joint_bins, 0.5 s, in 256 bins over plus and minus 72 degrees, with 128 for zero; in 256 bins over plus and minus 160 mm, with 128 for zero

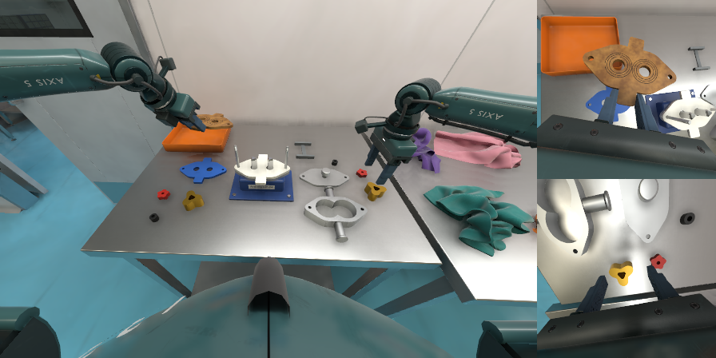R joints 103 54 -105 92 -83 85 -55, 497 -309 88, 1 0 -100, 100 2 1, 68. L joints 118 48 -115 97 -88 53 30, 588 211 180, 53 -20 -83, -35 -94 0, 29. Torso joints 366. Base. Head 0 45. Camera 111 1 436, 71 0 -70, 0 -100 0

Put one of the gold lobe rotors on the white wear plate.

128 128 128 128 128 128 128 159 128 128 128 128 128 128 128 0 128 130 138 123 128 128
